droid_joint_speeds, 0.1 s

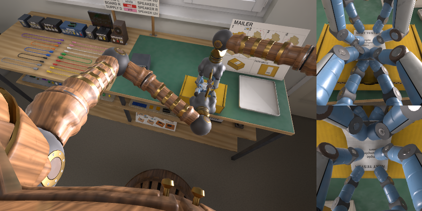R joints 30 85 -104 91 85 -77 20, 710 -95 856, -1 0 -100, 74 67 -1, 35, tips 0 -27 178, 26 0 178, 0 28 179, -27 0 179. L joints 13 70 -119 115 -1 -99 -112, 637 -92 861, 90 -5 -43, 27 -72 64, 4, tips 0 12 179, 11 2 177, 0 -11 179, -11 0 179. Torso joints 313. Base. Camera 102 17 1542, 50 14 -86, 26 -97 0

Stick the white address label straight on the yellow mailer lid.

[0.00, 0.00, 0.00, 0.00, 0.00, 0.00, 0.00, 0.80, 0.000, 0.000, 0.000, 0.000, 0.000, 0.000, 0.000, 0.000, 0.000, 0.000, 0.000, 0.000, -0.01, 0.00, 0.01, 0.00, 0.00, -0.01, 0.00, 1.00, 0.000, 0.023, 0.014, 0.051, 0.005, 0.036, -0.001, -0.050, 0.034, -0.050, 0.000, 0.030, 0.000, 0.000, 0.000, 0.00]
